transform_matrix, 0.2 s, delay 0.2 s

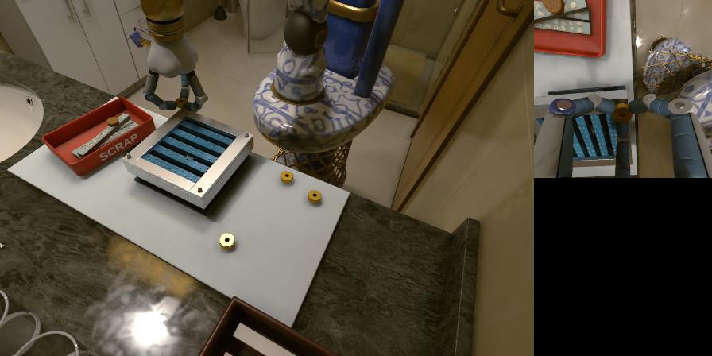R 431 -43 89, 0 0 -100, -92 38 -1, 21, tips 0 -19 132, 15 8 132, -16 9 132. Camera 722 414 481, -51 -39 -77, -65 76 4
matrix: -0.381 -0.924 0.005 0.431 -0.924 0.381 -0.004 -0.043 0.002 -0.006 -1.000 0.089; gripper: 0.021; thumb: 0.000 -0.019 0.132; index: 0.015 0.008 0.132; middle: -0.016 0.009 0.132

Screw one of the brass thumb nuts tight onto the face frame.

matrix: -0.797 -0.604 0.009 0.431 -0.604 0.797 0.000 -0.042 -0.007 -0.006 -1.000 0.084; gripper: 0.006; thumb: 0.000 -0.017 0.130; index: 0.010 0.006 0.130; middle: -0.011 0.007 0.129
